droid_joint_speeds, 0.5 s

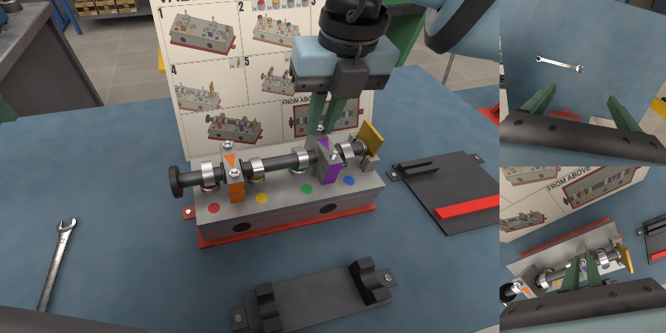R joints 135 21 -86 93 -77 98 -118, 503 -59 987, 0 1 -100, 20 -98 -1, 14. L joints 144 72 -79 125 116 -112 -11, 362 336 1038, -1 1 -100, 94 35 -1, 96. Torso joints 336. Base. Head 8 51. Camera 212 10 1231, 62 8 -78, 13 -99 0

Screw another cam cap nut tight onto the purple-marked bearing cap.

[0.11, 0.00, -0.16, 0.01, 0.08, -0.11, 2.17, 1.00, 0.00, 0.00, 0.00, 0.00, 0.00, 0.00, 0.00, 0.13, 0.000, 0.000, 0.000, 0.000, 0.00, 0.00]
